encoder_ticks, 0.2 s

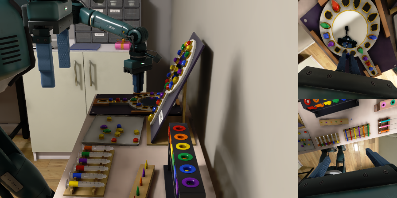R joints 134 72 -98 124 -58 110 -123, 301 -294 1122, 0 0 -100, 0 -100 0, 110. L joints 88 72 -102 100 -92 77 -16, 429 391 851, -1 -1 -100, -71 -71 1, 12. Torso joints 363. Base. Camera 458 -885 1290, 1 94 -35, 100 -1 1
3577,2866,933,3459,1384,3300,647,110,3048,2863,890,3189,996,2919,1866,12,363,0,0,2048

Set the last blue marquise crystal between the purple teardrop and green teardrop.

3577,2866,933,3459,1384,3300,647,110,3044,2861,891,3169,995,2915,1848,0,363,0,0,2048
